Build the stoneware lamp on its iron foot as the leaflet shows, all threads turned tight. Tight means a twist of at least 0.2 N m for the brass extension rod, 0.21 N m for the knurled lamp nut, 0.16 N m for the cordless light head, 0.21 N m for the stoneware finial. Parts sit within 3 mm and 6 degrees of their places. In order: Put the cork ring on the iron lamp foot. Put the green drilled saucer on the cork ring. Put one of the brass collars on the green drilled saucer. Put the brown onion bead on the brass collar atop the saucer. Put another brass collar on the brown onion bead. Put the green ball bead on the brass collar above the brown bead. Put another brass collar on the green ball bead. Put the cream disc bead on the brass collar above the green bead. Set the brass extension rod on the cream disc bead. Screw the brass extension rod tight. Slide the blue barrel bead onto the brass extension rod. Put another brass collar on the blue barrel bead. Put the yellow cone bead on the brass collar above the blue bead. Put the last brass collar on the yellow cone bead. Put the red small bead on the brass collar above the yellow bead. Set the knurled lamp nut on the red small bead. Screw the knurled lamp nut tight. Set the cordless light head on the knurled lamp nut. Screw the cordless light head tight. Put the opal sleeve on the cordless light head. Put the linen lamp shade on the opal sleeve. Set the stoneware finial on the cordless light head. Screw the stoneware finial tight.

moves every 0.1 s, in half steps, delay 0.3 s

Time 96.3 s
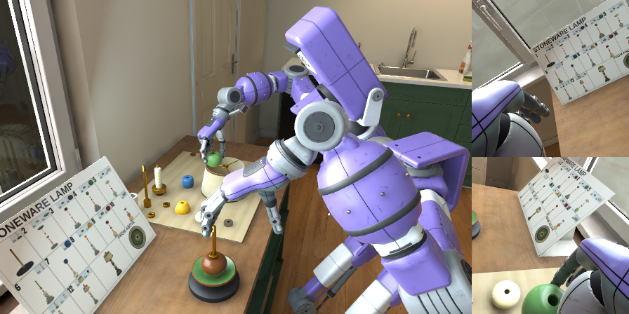C527 R488634512513598484420501440034t515513624i515580626m506545563r490542556e564578576 L509593366500600500600500491096t515512623i521394624m504394625r487393622e578597335

R493482393499482502500
R493482393499484502500
R493484393499484502500e394568432
R495484390500482500500e396552419
R495486394500482500500
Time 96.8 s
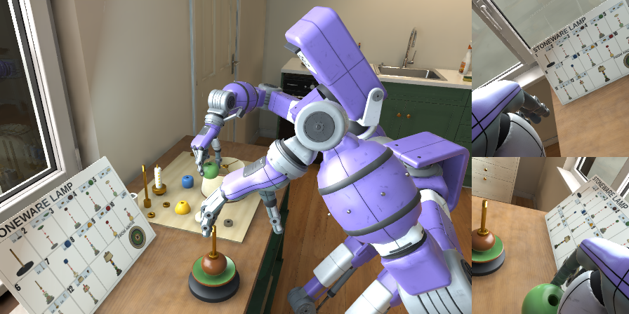C527 R486629483515598486431500427034t515513624i515580626m506545563r490542556e538595571 L509593366500600500600500491096t515512623i521394624m504394625r487393622e578597335

R494490391500482500500
R495494390500482500500
R495494390497484501500
R496496392497484501500
R495498399499484502500
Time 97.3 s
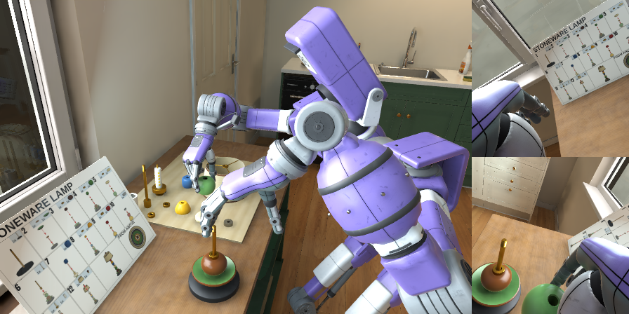C527 R485626454518598489444501417034t515513624i515580626m506545563r490542556e511609548 L509593366500600500600500491096t515512623i521394624m504394625r487393622e578597335

R495500415499486502500
R497500436499490502500
R499500465
hold
hold
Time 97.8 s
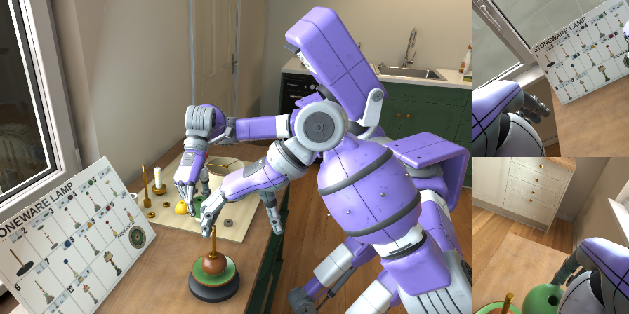C527 R484626427519598492457501410034t515513624i515580626m506545563r490542556e498611520 L509593366500600500600500491096t515512623i521394624m504394625r487393622e578597335

hold
R520498493
R540498486e498494499
R544500483497498501500e498496495
R537502486
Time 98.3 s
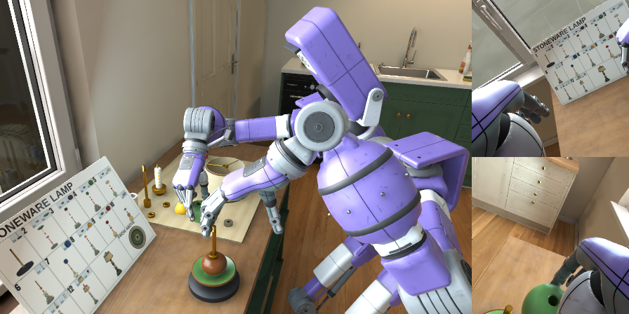C527 R484626424519598491458500409034t515513624i515580626m506545563r490542556e497611516 L509593366500600500600500491096t515512623i521394624m504394625r487393622e578597335

R523508492500500500500
R508514498
R500520500
R500522500
R500526500
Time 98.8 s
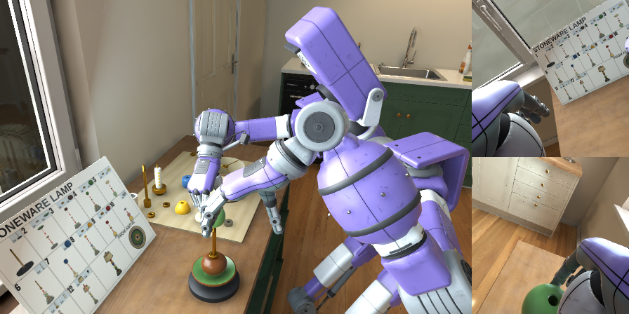C527 R493627420518598491458499409034t515513624i515580626m506545563r490542556e497612515 L509593366500600500600500491096t515512623i521394624m504394625r487393622e578597335

R499530502498500499500
R497530501495500493500
R496530503493500484500
R494534503490500476500
R494542503490500474500
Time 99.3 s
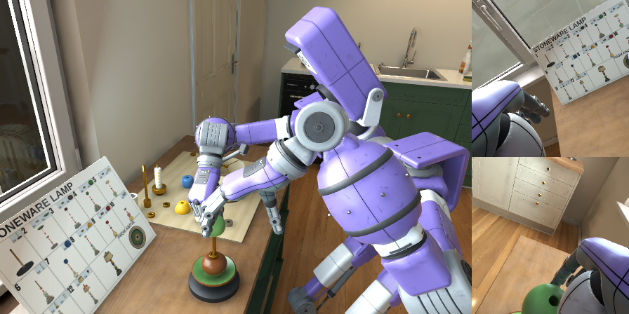C527 R493634420519598490459499409034t515513624i515580626m506545563r490542556e498616517 L509593366500600500600500491096t515512623i521394624m504394625r487393622e578597335

R496550503492500482500
R499550502
R499538502498500499500
R499526502
hold
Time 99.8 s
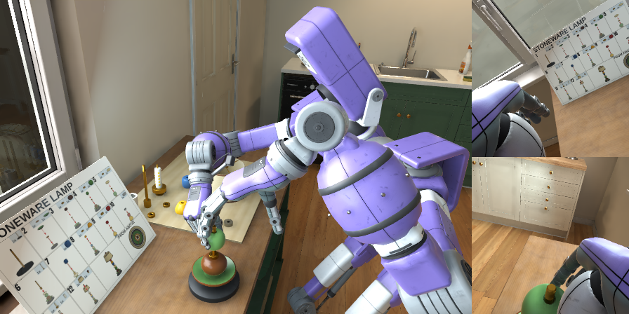C527 R493646421537591483458499409034t515513624i515580626m506545563r490542556e502624520 L509593366500600500600500491096t515512623i521394624m504394625r487393622e579597335

hold
R500500500
hold
Rt501514499r500501499
Rt500510500i501490500
Rt500499502i500504502m500499503r500500501
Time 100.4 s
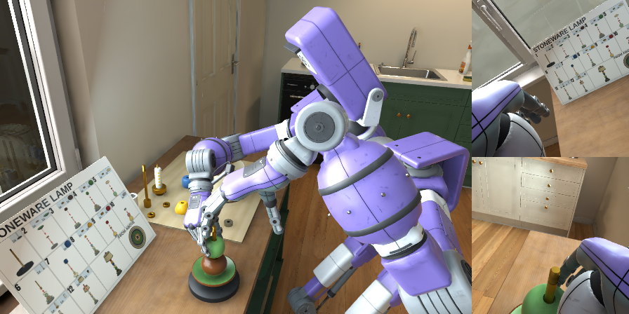C527 R493650421537591482458499409034t515513624i515580626m506545563r490543556e504628521 L509593366500600500600500491096t515512623i521394624m504394625r487393622e578597335

Rt500490501i500514501m500499507r500499505
Rt500480499i500524497m500499509
Rt500481498m500499507r500499505
Rt500485497i501511497m500500505r500499505
Rr500499505
Rr500499504
hold
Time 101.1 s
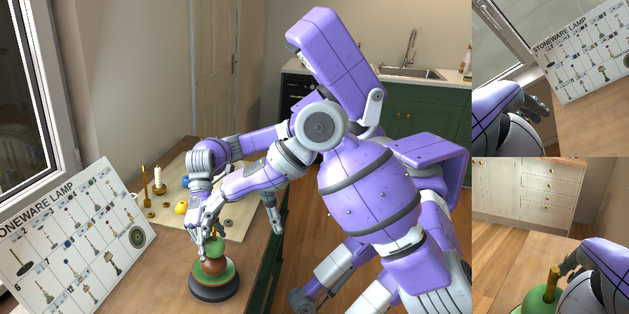C527 R493650421537591482458499409065t515493624i515603624m506543573r490541562e504628521 L509593366500600500600500491096t515512623i521394624m504394625r487393622e578597335

hold
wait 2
R490474506t500508502i500491502
R474450513t500514502i500485502
R455446528501500503500t500515499i500483495
R443460544503498504500t500512495i500487490
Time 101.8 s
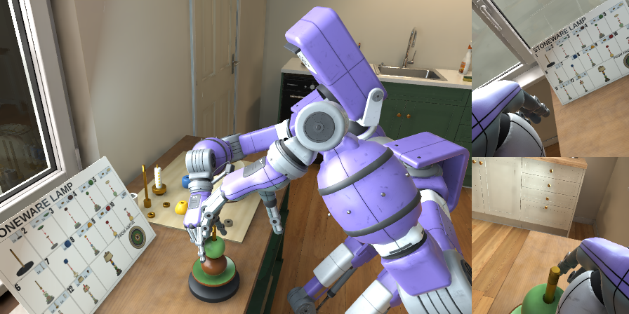C527 R493650421537591482459499409071t515488623i516605624m506543574r490540566e504628521 L509593366500600500600500491096t515512623i521394624m504394625r487393622e578597335

R445488566504496509500t499510489i500489483
R454518579504494514500t501511484i501490488e515488554
R461532586505492516500t501510487i501494493
R463532587506492517500i500497499
R462532584506492517500t500503498i500497500
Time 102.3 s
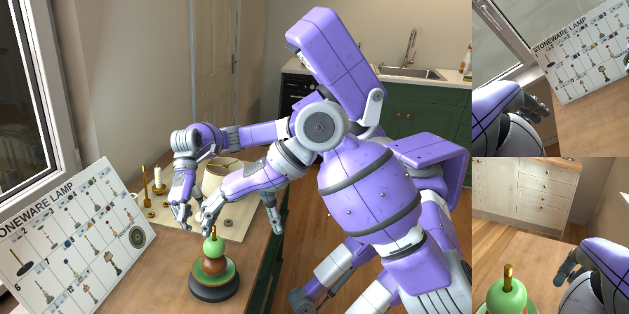C527 R480641433532593485460499408036t515510617i516579611m506543574r490540566e503621525 L509593366500600500600500491096t515512623i521394624m504394625r487393622e578597335

R461534586506492517500i500499500
R462534584506492515500t500504500i501497499m500500499r500500499
R461534586507494516500t500501500i500499500m500501500
R462534584506494517500t500503499i500496499m500500499
R462534584506492517500t500501500i500501500m500500501
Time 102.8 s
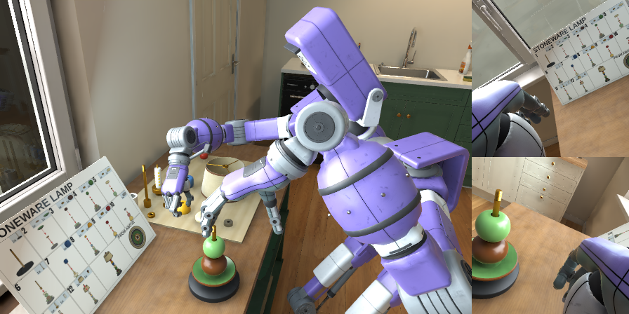C527 R469650457517598491468497405025t516518607i516574608m506543574r490540566e510620540 L509593366500600500600500491096t515512623i521394624m504394625r487393622e578597335

R462534584506492517500r500500501e524488531
R462534584506492517500e523488529
R462534584506494517500t500499500e520492525
R462534584505494516500
R461534586505492516500m500500499
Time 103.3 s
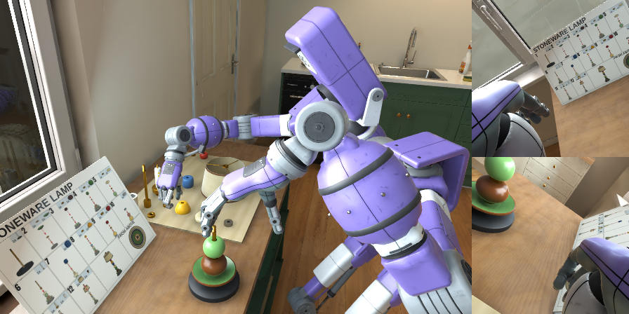C527 R457660481502600497475498403022t516521606i517573607m506544575r490540566e517618550 L509593366500600500600500491096t515512623i521394624m504394625r487393622e579597335

R464532581507492516500
R472528567507494513500
R478520552505496512500
R489510528
hold
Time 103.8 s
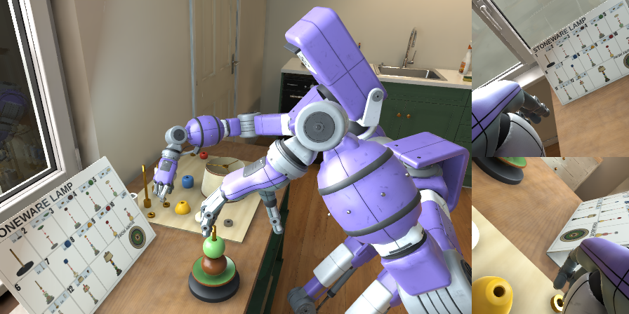C527 R447669503487599502482499402023t516521606i517573607m506544574r490540566e521618555 L509593366500600500600500491096t515512623i521394624m504394625r487393622e578597335

R500500500
hold
R500504500
R500520500
R501538498
R501544498
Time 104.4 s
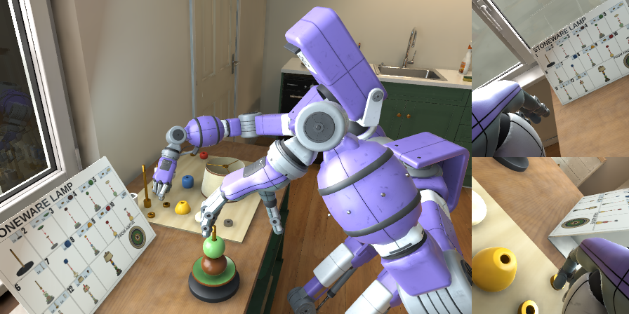C527 R444671509483598503483500401023t516521606i517573607m506544574r490540566e522618556 L509593366500600500600500491096t515512623i521394624m504394625r487393622e578597335

R501540498
R500528500
R500520500
hold
R500502500
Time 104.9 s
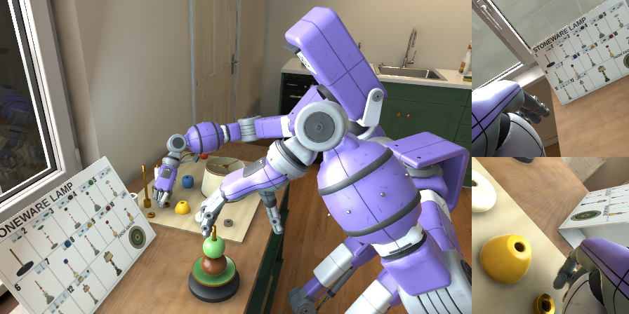C527 R444680508483599503483500401023t516521606i517573607m506544574r490540566e522622554 L509593366500600500600500491096t515512623i521394624m504394625r487393622e578597335

hold
Ri499500501
Rt501503500i500498501
Rt501505500i500496501
Ri501496501
Rt500503500i500495500
Ri501495500
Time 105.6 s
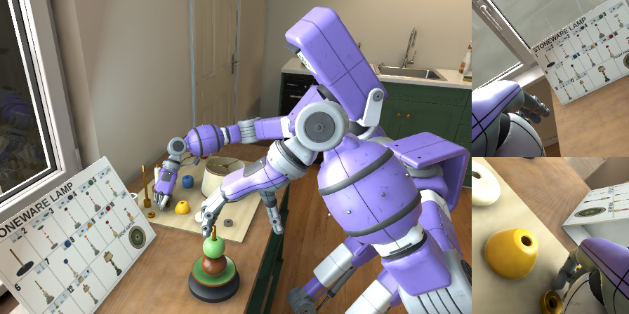C527 R444682508483598503483500401021t517522606i517572607m506544574r490540566e522623554 L509593366500600500600500491096t515512623i521394624m504394625r487393622e578597335

Rt500502500i500495500
Rt500502500i500495500
Rt501503500i501495501
Rt500498500i500500501
Rt500501499i500498499r500500499
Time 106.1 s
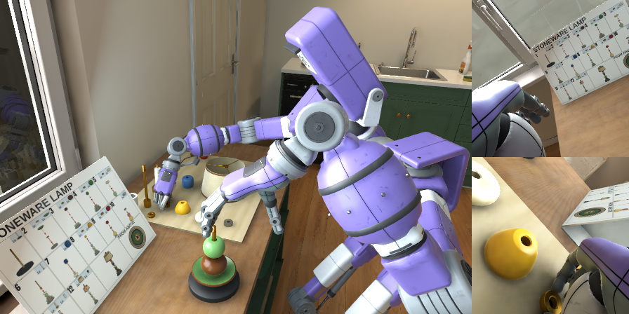C527 R444682508483598503483500401014t517527607i517567607m506544574r490540566e522623554 L509593366500600500600500491096t515512623i521394624m504394625r487393622e578597335

Rt500503498i501497498m500500497r500500497
hold
Rt500503499i500496499m500500497r500500497
Rm500500497r500500497
Rm500500497r500500497
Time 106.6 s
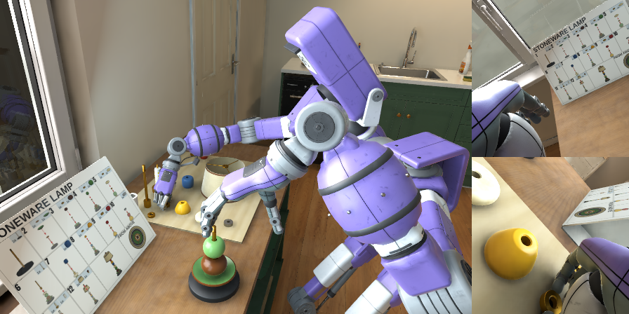C527 R444682508483598503483500401012t517528606i518565607m506544572r490540564e522623554 L509593366500600500600500491096t515512623i521394624m504394625r487393622e578597335

R500496500m500500497r500500497
R501468498m500500497r500501497
R504438489m500500497
R519432458500502500500t500500499i500497499m500501499r500501499e505470516
R534442430m500500501r500501501e502474513
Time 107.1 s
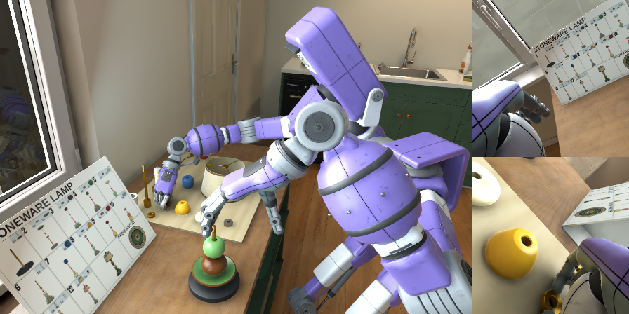C527 R445681508483599503483500401011t517528606i517565608m506544567r490540560e522623554 L509593366500600500600500491096t515512623i521394624m504394625r487393622e578597335

R540452415500502500500e501482507
R542458409t500501500m500500502r500500501
R545458406498502499500m500500501
R544458408498504499500t500502500
R544458408t500503499i501495499m500500499
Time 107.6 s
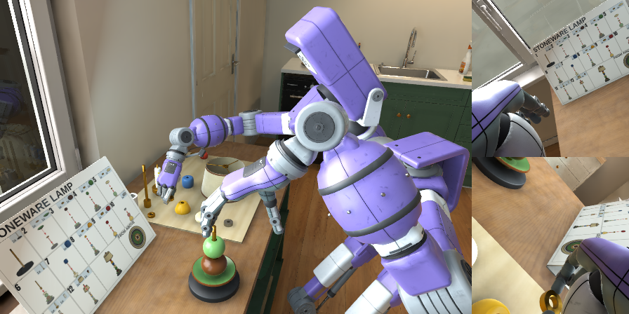C527 R452665493483598504482501402012t517528606i517565608m506544567r490542559e522616557 L509593366500600500600500491096t515512623i521394624m504394625r487393622e578597335

R543460410m500500498r500500499
R543458407498502499500i501495498r500501498
R542458409t500504499m500501498
R543458410500502500500
R545458406500502500500t500503499
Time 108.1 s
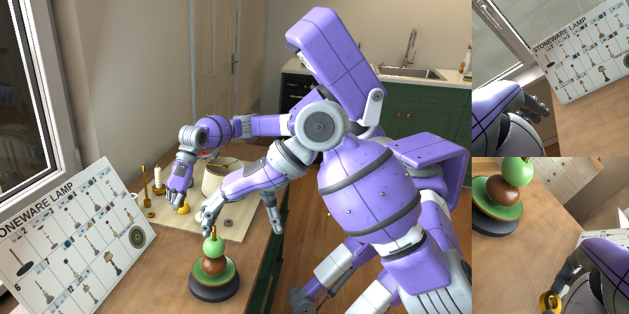C527 R464654467483598504479500402011t518528606i518564608m506544566r490542559e517618551 L509593366500600500600500491096t515512623i521394624m504394625r487393622e578597335

R544460408500502500500e458498428
R544458408500502500500
R543458410t500502499i500497499m500499501r500499501
R542460411498502499500m500499502r500499502
R536466424m500499502
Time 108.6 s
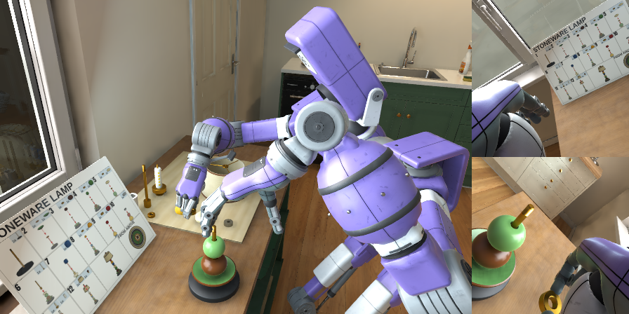C527 R477642442483598504477500403012t518528607i518564608m506545565r490543558e506620534 L509593366500600500600500491096t515512623i521394624m504394625r487393622e578597335

R528474442500502500500m500500502
R515486469
R505496491
hold
hold
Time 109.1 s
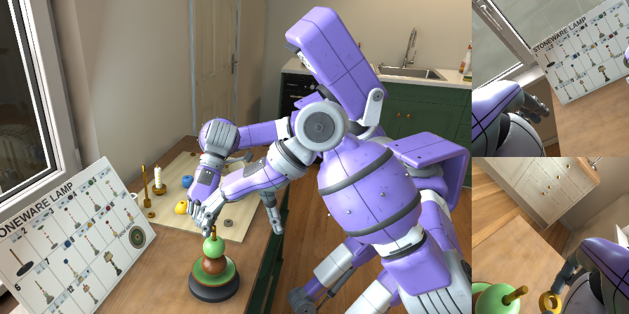C527 R486633422483599504475500403012t518528607i517565608m506544567r490542560e498617512 L509593366500600500600500491096t515512623i521394624m504394625r487393622e578597335

R519502495
R537504491
R532508492503500499500
R515514497
R503518499
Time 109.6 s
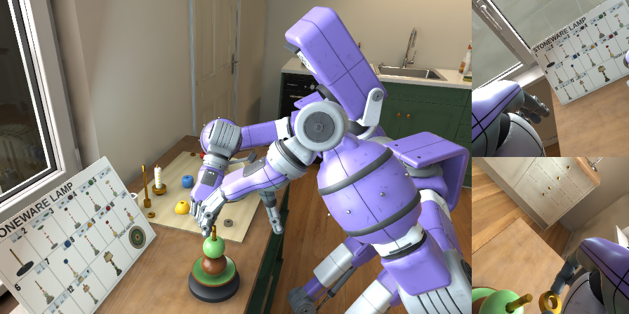C527 R489633421483599504475500403012t518528607i517565608m506544568r490542560e498617510 L509593366500600500600500491096t515512623i521394624m504394625r487393622e579597335

R500520500
R500518500499500497500
R500516500498500492500
R497510501494500483500
R497506501492500473500
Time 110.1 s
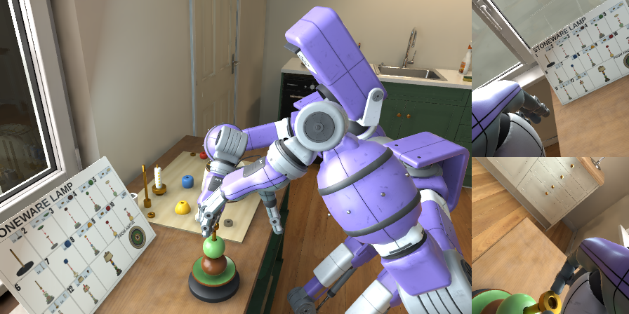C527 R492638420484599505475501403012t518528607i517565608m506544568r490542560e498619509 L509593366500600500600500491096t515512623i521394624m504394625r487393622e579597335

R499504502492500468500
R500504500491500467500
R498506499491500467500
R497506501491502467500
R499506502492502466500e506510506
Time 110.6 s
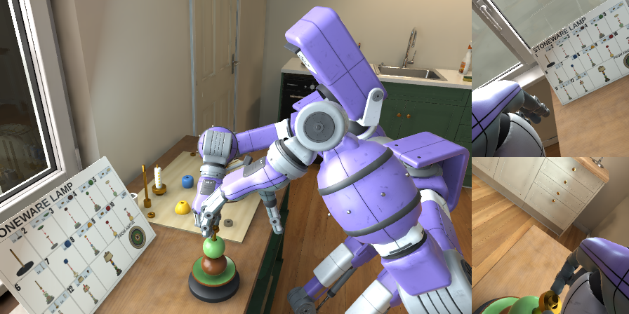C527 R493640420506600500475501403012t518528607i517565608m506544568r490542560e500623511 L509593366500600500600500491096t515512623i521394624m504394625r487393622e579597335

R500506500491500467500
R500518500494500478500
R500528500496500486500
R500528500
R500524500
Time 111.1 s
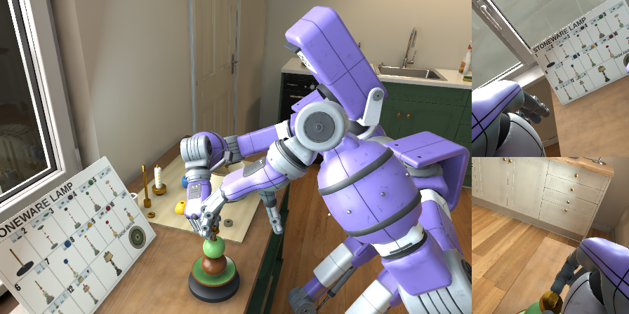C527 R494642420536593491475501403012t518528607i517565608m506544568r490542560e502626513 L509593366500600500600500491096t515512623i521394624m504394625r487393622e579597335

hold
R500506500
hold
hold
Rt499501499i500498499r500500501
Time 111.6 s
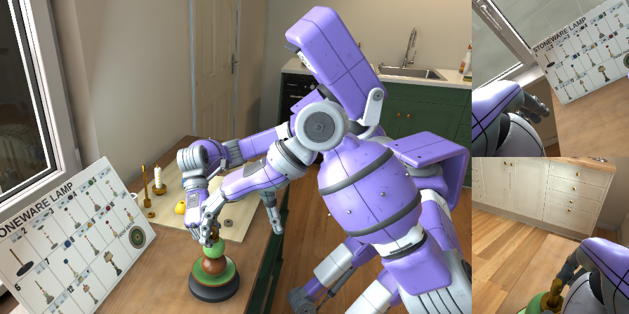C527 R494647420539591490475501403012t518528607i517565608m506544568r490542560e504630513 L509593366500600500600500491096t515512623i521394624m504394625r487393622e579597335

Rt500501500i500499500r500500501
R500500500t500499500i500501500r500500499
Rt500498500i500501500r500500499
Rt500498500i500502500
Rt500497500i500502500
Rt499496500i499504500
Rt499498500m500500503r500499503
Rm500500505r500499505
Rr500499505
Rm500500503
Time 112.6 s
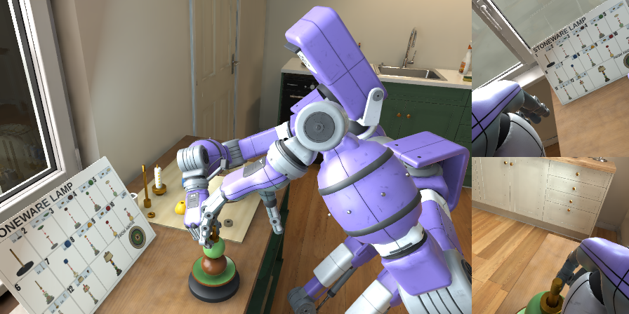C527 R494647420539592491475501403019t517523607i517569608m506544568r490542559e504630513 L509593366500600500600500491096t515512623i521394624m504394625r487393622e579597335

Rr500500502
R497494501m500500501
R486472504m500500501
R474450510
R457454531502502501500
R449472554503504504500
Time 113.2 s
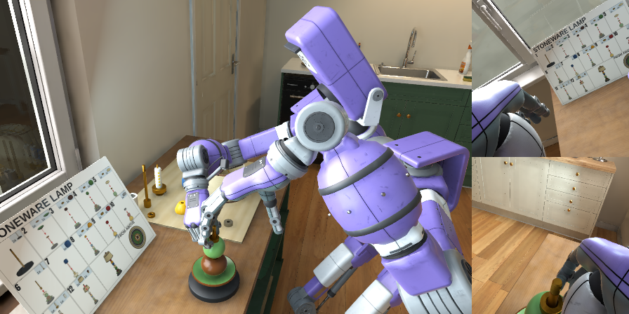C527 R494647420539592490475501403019t517523607i517570608m506544573r490540566e503630513 L509593366500600500600500491096t515512623i521394624m504394625r487393622e579597335

R466504577502508505500
R490532593503510506500
R496546601504512509500
R498546598502512508500
R498546598503512506500e552492595
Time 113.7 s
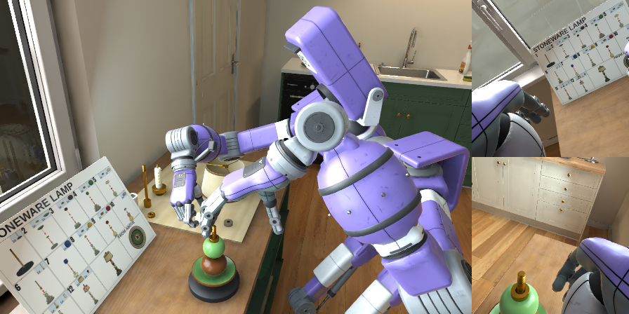C527 R484639431537593490472501404019t517523607i517570608m506544574r490540566e502625520 L509593366500600500600500491096t515512623i521394624m504394625r487393622e579597335

R498546598503510506500
R497546599504510509500
R497546599504512509500
R497546599503512506500
R497544597503510506500
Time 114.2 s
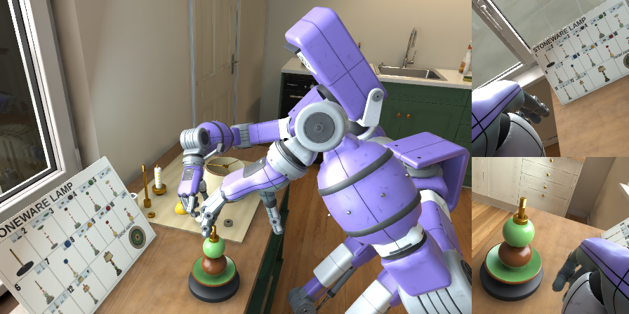C527 R483652459528595489461501408019t517523607i517570608m506544574r490540566e516625547 L509593366500600500600500491096t515512623i521394624m504394625r487393622e578597335

R497536579503508506500
R498530561503508506500
R499516531
hold
R500500500
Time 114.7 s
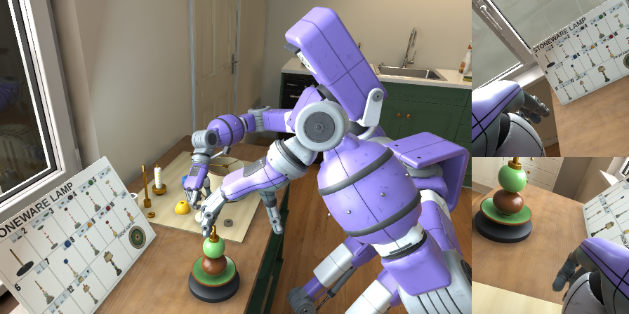C527 R481664485520597489452500412019t517523607i517570608m506544574r490540566e533614565 L509593366500600500600500491096t515512623i521394624m504394625r487393622e578597335

hold
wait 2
R502500501
hold
hold
R501500498
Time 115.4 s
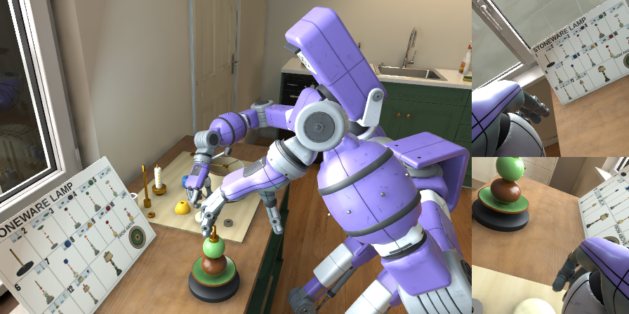C527 R481666488518598490450500413019t517523607i517570608m506544574r490540566e535611567 L509593366500600500600500491096t515512623i521394624m504394625r487393622e578597335

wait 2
Rt500500501i500501502
Rt501495508i499508510
Rt501483516i498521516
Rt501472515i499528513
Rt498472507i500521505
Rt498483501i500512499
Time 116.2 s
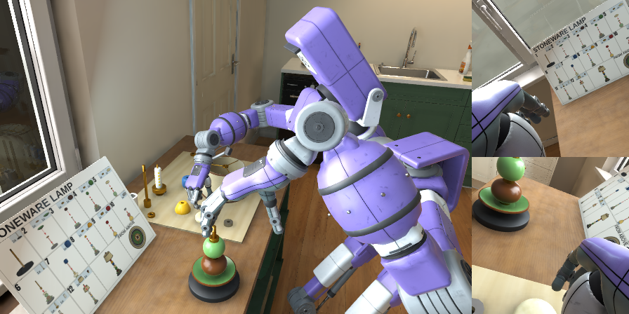C527 R482666488518598490450500413025t518520612i516576616m506544574r490540566e535610567 L509593366500600500600500491096t515512623i521394624m504394625r487393622e578597335

Rt497493499
Rt499497499i500504499
hold
R500504500t500506501i500494501
R500510500t500509501i500489501
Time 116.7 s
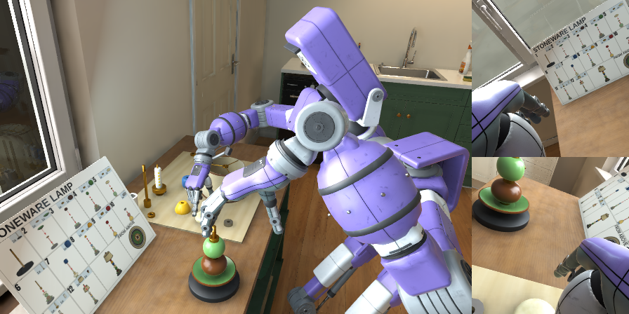C527 R482666488518598490450500413070t515489623i515604624m506544574r490540566e535610567 L509593366500600500600500491096t515512623i521394624m504394625r487393622e578597335

R500514500t500509501i500495501
R500514500t499506500
R500514500t499501500
R500514500t500504501i500495501m500500499r500500499
R500514500t500501500i500499499m500499500r500500501
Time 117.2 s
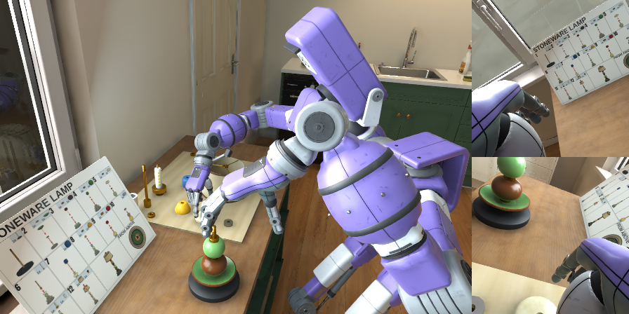C527 R482668488518598490450500413057t515498624i515596626m506544574r490540566e535611567 L509593366500600500600500491096t515512623i521394624m504394625r487393622e578597335

R500516500i500498499
R500518500i500503500m500500501r500500501
R500520500t500506501i500495501m500500499r500500498
R500522500t501500500i500498500m500501500r500500499
R500522500t500499500
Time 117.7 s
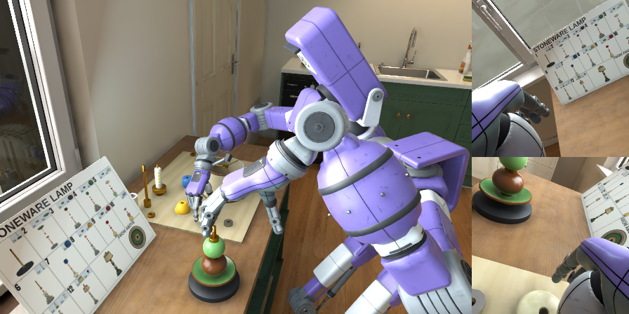C527 R482672488518598490450500413053t515500624i515594625m506543574r490540567e535613567 L509593366500600500600500491096t515512623i521394624m504394625r487393622e578597335

R500516500m500500501r500500501
hold
hold
hold
Rt500504500i500496500
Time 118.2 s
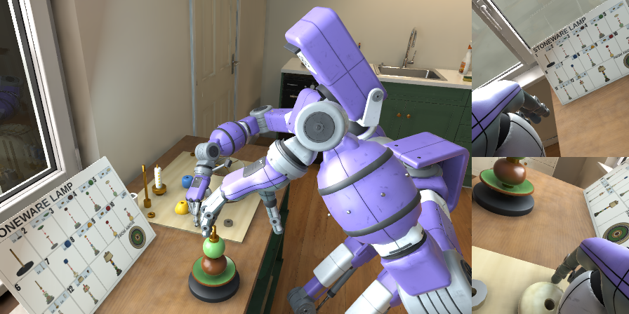C527 R482677488518598490450500413053t515501625i515593626m506544574r490540566e535616566 L509593366500600500600500491096t515512623i521394624m504394625r487393622e578597335

hold
Ri500496500
Rt500504500i500496500
Ri500496500
Rt500503500i500496500
Rt500503500i500496500
Rt500503500i500501500
Rt500501500i500498500
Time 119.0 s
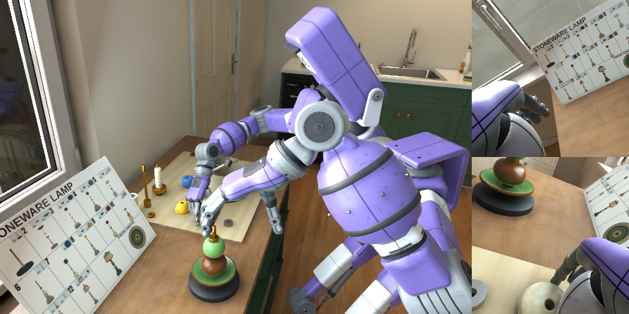C527 R482677488518598490450500413043t515507625i515586626m506544575r490540566e535616566 L509593366500600500600500491096t515512623i521394624m504394625r487393622e578597335

Rt500507500i500492500m500500498r500500498
Rt501513499i501486499m500500497r500500497
Rt500514499i501486499m500500497r500500497
Rt500515499i501485499m500500497r500500497
Rm500500497r500500497
Rt501515499m500500497r500500497
Rm500500497r500500497
hold
Rm500500497r500501497
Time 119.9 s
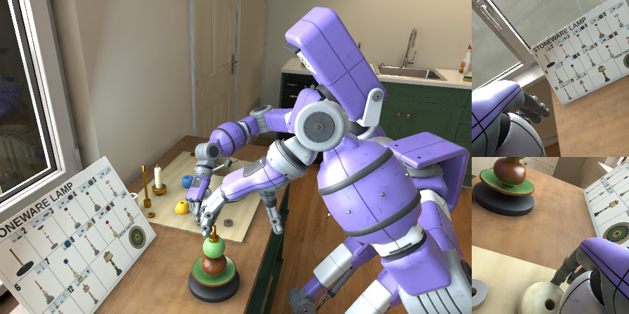C527 R482677488518598490450500413040t515509624i515583625m506544570r490541561e535616566 L509593366500600500600500491096t515512623i521394624m504394625r487393622e578597335

R500494500
R499468497m500500497
R499440490m500501498r500501499
R501430466500498500500
R501432436e468518475
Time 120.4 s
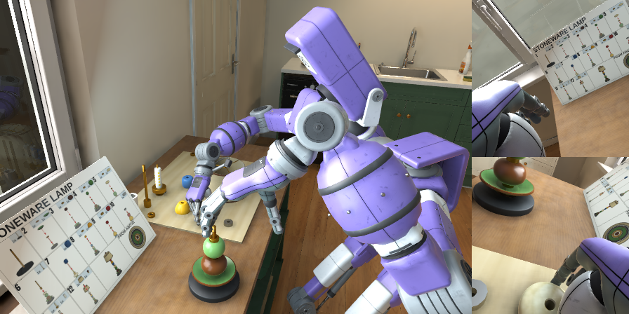C527 R482677488518598490450500413040t515509624i515584625m506544566r490541557e535616566 L509593366500600500600500491096t515512623i521394624m504394625r487393622e578597335

R500436418500496500500
R500440413500496500500
R501444411500496500500
R501446411498496499500
R502446410498496499500
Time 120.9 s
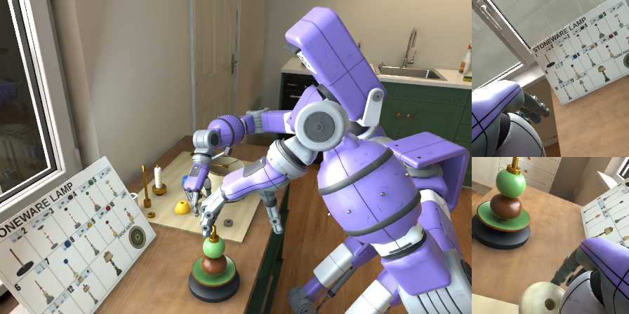C527 R482660476518598490452500412040t515509624i515584625m506545564r490542556e528617561 L509593366500600500600500491096t515512623i521394624m504394625r487393622e578597335

R502444410500496500500
R501446411500496500500
R501444411499496502500
R501444411499496502500
R501448416
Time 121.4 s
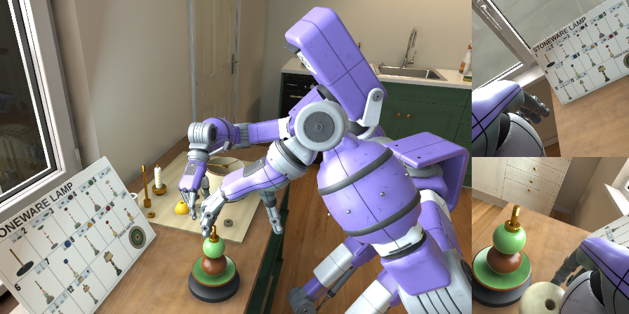C527 R482644452519598491455500411040t515509624i515584625m506545564r490542556e512625541 L509593366500600500600500491096t515512623i521394624m504394625r487393622e578597335

R500456429500498500500
R501466448
R502480471
R500494491497498501500
hold
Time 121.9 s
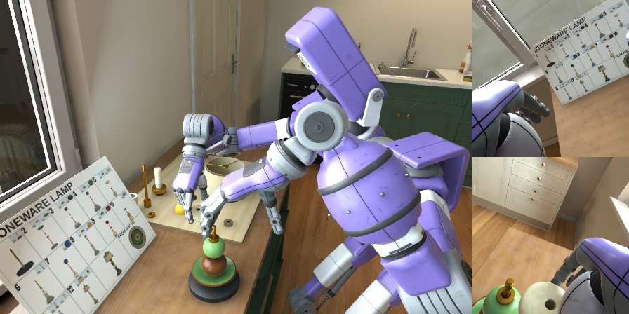C527 R483630429519598492458500409040t515509624i515584625m506545564r490542556e500621517 L509593366500600500600500491096t515512623i521394624m504394625r487393622e578597335

R499500502500500500500
hold
R504500497
R521500491
R539502483e498498495
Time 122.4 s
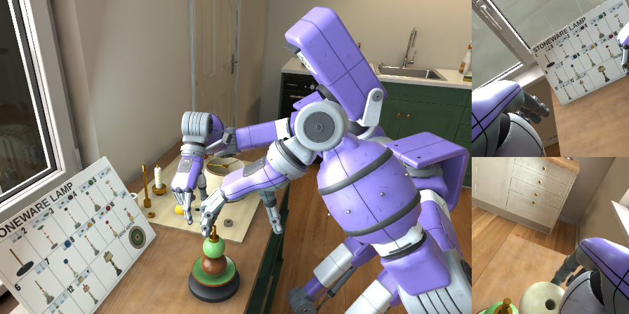C527 R483628425519598491459500409040t515509624i515584625m506545564r490542556e499619514 L509593366500600500600500491096t515512623i521394624m504394625r487393622e578597335

R546502480
R540504481
R525510489
R510516494
R503518499
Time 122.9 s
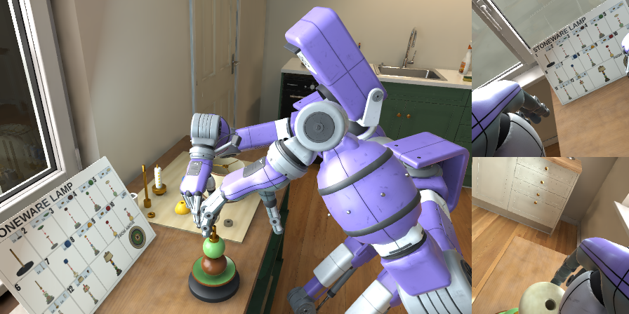C527 R490629422519598491459500409040t515509624i515584625m506545564r490542556e499619512 L509593366500600500600500491096t515512623i521394624m504394625r487393622e578597335

R502520501
R500528500
R500536500
R500534500
R500524500
